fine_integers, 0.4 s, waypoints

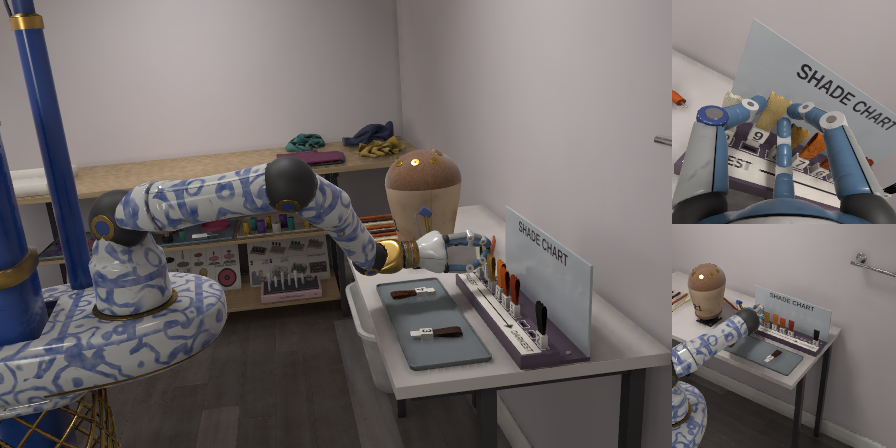R 787 2 114, 100 -9 -3, -9 -100 -1, 21, tips 0 -31 147, 10 7 147, -11 6 147. Camera 229 -1185 578, 19 94 -29, 97 -22 -8
78713,239,11418,22148,-1098,21423,2078,0,-3086,14735,1012,675,14655,-1051,610,14696

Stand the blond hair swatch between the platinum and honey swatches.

78712,223,10419,22081,-1023,21303,622,0,-2556,14643,869,210,14495,-1086,384,14667
